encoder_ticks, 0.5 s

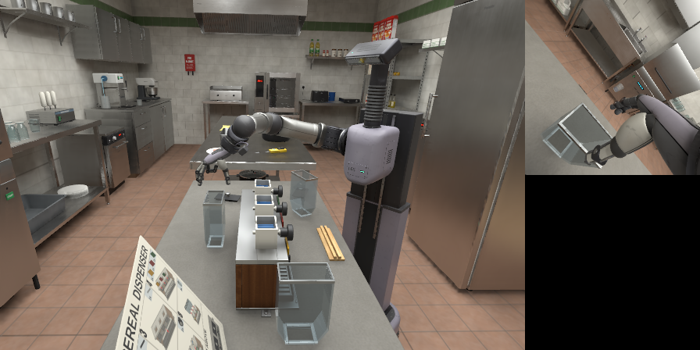R joints 108 36 80 70 -113 -86 74, 640 -222 231, -1 -1 -100, 76 -65 0, 76, tips 12 -5 104, 20 84 106, 6 84 105, -8 34 55. Torso joints 733. Base. Camera 1146 509 563, -66 -67 -33, -72 70 2
3272,2460,2961,2848,766,1072,2885,76,12,-5,104,20,84,106,6,84,105,-8,34,55,733,0,0,2048

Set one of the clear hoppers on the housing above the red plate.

3249,2476,2942,2872,754,1102,2928,76,12,-5,105,20,84,106,6,84,105,-8,34,55,733,0,0,2048
